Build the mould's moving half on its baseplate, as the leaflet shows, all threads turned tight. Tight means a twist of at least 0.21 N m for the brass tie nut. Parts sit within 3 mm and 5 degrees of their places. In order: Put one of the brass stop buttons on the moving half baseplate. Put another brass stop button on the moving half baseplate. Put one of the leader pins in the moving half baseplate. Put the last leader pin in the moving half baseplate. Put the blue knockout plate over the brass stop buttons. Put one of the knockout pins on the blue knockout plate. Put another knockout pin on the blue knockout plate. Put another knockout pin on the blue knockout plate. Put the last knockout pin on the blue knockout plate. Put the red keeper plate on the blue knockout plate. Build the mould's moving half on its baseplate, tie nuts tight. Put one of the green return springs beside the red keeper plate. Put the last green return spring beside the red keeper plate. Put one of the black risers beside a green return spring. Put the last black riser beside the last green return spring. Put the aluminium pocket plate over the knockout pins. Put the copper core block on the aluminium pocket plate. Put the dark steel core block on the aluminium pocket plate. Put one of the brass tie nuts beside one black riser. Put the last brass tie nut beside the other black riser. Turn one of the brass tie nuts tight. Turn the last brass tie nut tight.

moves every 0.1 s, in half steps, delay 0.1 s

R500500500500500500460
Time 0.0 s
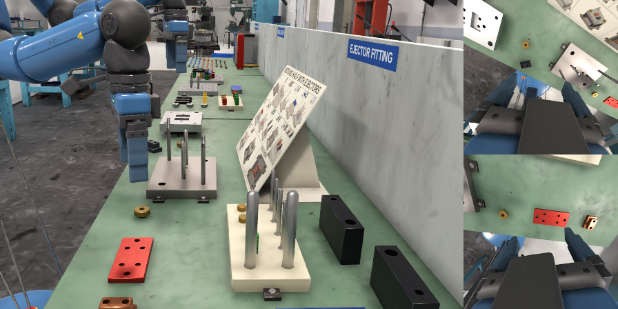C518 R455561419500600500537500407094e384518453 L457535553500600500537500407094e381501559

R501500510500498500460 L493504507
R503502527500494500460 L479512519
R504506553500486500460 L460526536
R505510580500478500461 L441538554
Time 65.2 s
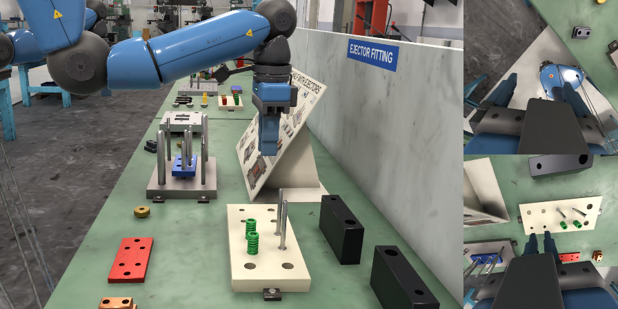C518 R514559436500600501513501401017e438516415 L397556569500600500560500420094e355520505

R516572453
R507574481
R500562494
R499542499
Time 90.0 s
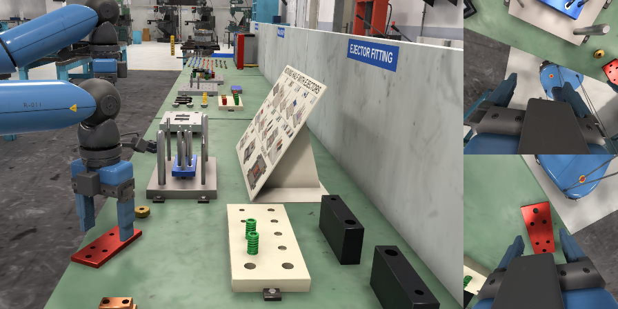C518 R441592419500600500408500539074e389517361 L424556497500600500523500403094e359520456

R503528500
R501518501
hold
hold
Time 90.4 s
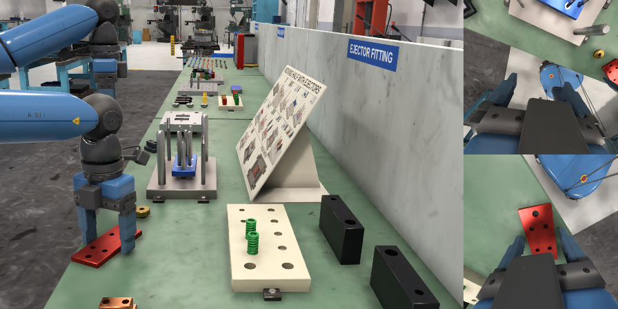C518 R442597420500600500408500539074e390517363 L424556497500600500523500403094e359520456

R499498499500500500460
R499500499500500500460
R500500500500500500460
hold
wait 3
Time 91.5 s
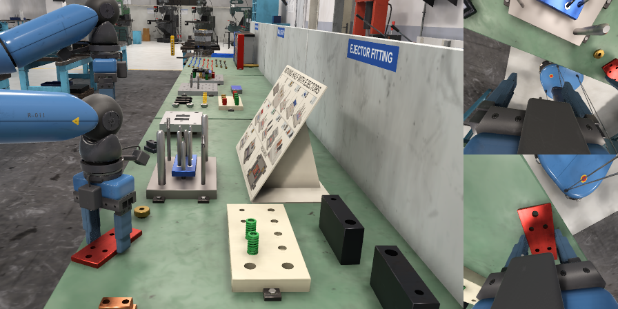C518 R442597420500600500408500539055e390517363 L424556497500600500523500403094e359520456

R500438500
R499408499
R499386499500498500500
R499378499500496500500
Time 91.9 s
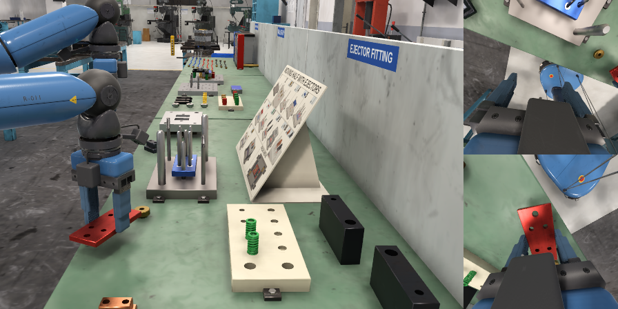C518 R442584419500600500408500539055e388518360 L424556497500600500523500403094e359520456

R499384499
R499398499499498501500
R500422500
R500448500500498500500
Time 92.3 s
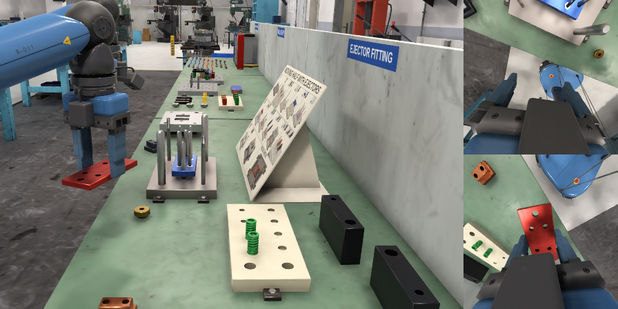C518 R441560419500600500407500537055e389517361 L424556497500600500523500403094e359520456

R500470500
hold
hold
hold
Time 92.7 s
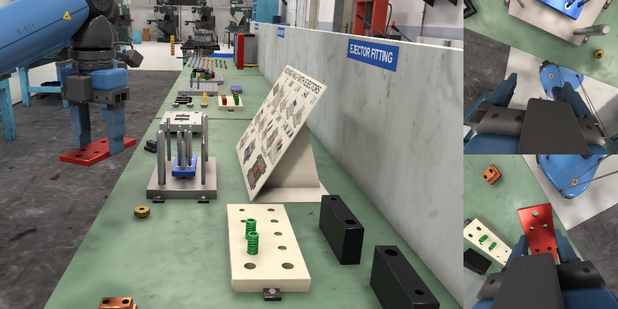C518 R441552419500600500407500536055e390517362 L424556497500600500523500403094e359520456

B501501501
B505502505
B510504510
B516506515
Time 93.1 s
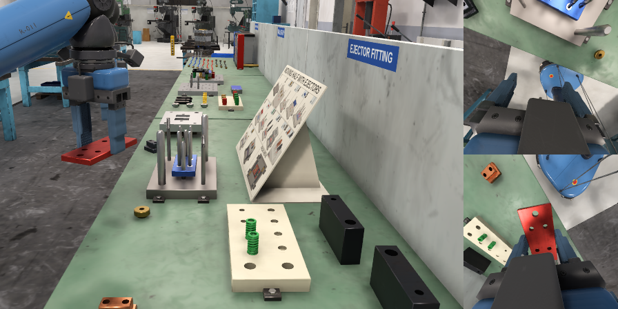C518 R442552421501600500406500535055e390517363 L423555498500600500524500403094e359520456

B520508519
B524509523
B527511527
B531513530
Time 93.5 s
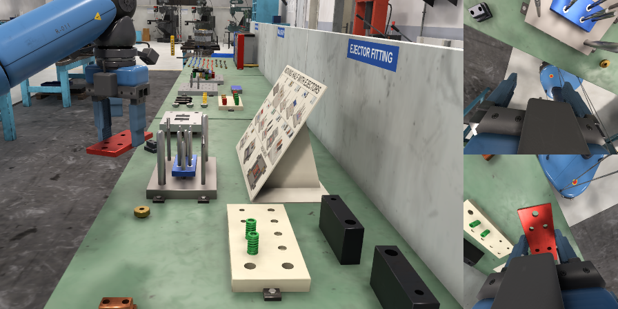C518 R448553433500600500404500529055e399517371 L425556509500600500530500405094e363520462

B533514533
B535514535
B536515536
B537516537
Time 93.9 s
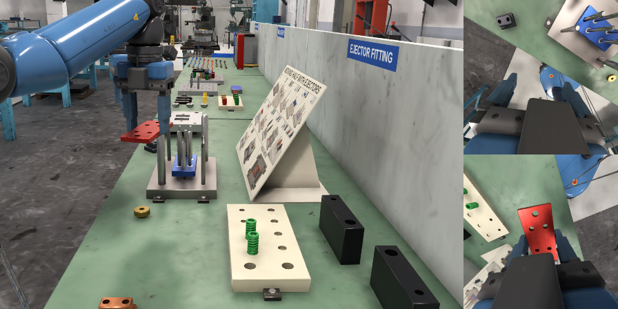C518 R456553453500600500402500519055e414517386 L425556527500600500539500408094e368520473

B537516537
B536515536
B535514535
B532513533
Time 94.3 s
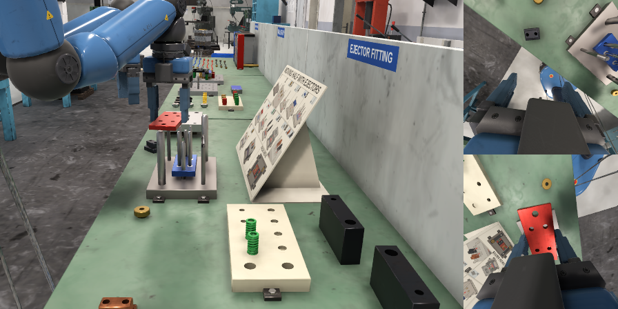C518 R463553477500600500400500508055e428517405 L424556547500600500549500413094e373520487

B530512530
B527511526
B524510523
B519508519
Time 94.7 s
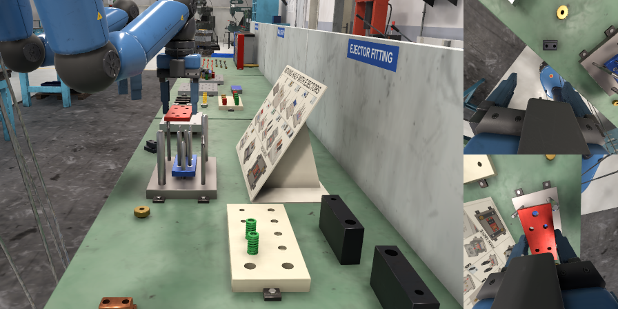C518 R466553495500600500400500499055e438517422 L421556561500600500557500418094e376520498

B515506515
B510504510
B505502505
hold
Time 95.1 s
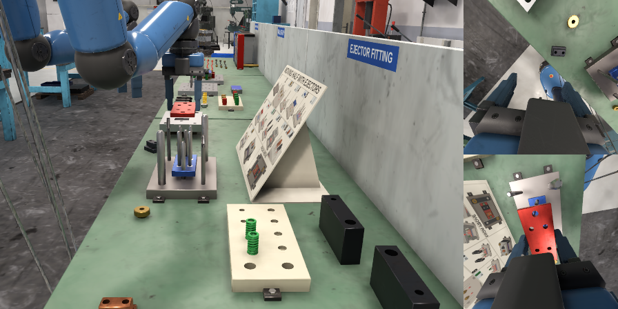C518 R467553505500600500400500495055e442517431 L419556569500600500560500420094e377520504

hold
hold
hold
hold
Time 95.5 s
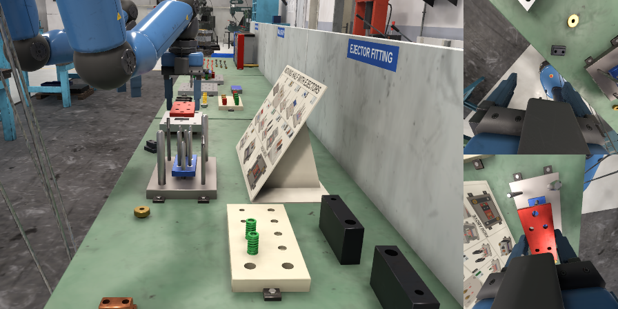C518 R467553504500600501400500495055e443517431 L419555568500600500560500420094e377520504

R501502501
R500510500
R500520497
R500524494
